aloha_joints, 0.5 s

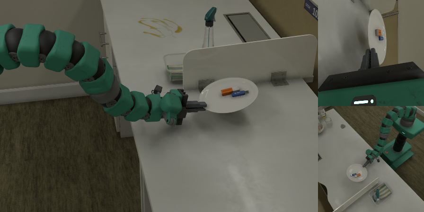R joints -30 19 25 24 -22 -18 73, 812 144 808, 96 18 -20, 20 4 98, 3. Torso joints 223. Camera 412 -1274 1778, 15 82 -55, 98 -18 -1
[-0.531, 0.340, 0.441, 0.420, -0.388, -0.319, 1.269, 0.03, 0.223]

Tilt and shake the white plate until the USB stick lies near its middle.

[-0.505, 0.335, 0.444, 0.440, -0.405, -0.345, 1.240, 0.00, 0.223]
